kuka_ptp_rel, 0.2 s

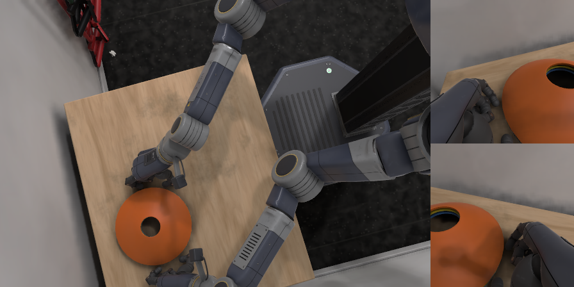R joints -9 57 -59 50 20 -53 79, 632 138 763, 6 42 -90, 99 -17 -1, 29, tips 16 16 107, 16 78 108, 6 43 75, -10 40 66, -22 39 59. L joints 2 47 47 61 6 -76 -26, 633 332 764, 6 -42 -91, -98 -17 1, 30, tips 16 -16 107, 16 -77 108, 6 -44 75, -10 -40 66, -22 -39 59. Torso joints 493. Camera 486 227 1833, -3 -15 -99, -97 24 0

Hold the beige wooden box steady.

R: PTP_REL {A1 -0.06, A2 -0.01, A3 0.02, A4 -0.23, A5 0.00, A6 0.19, A7 -0.04}
R: GRIP(29.8)
L: PTP_REL {A1 0.02, A2 -0.10, A3 0.02, A4 -0.11, A5 0.08, A6 0.16, A7 -0.09}
L: GRIP(29.8)
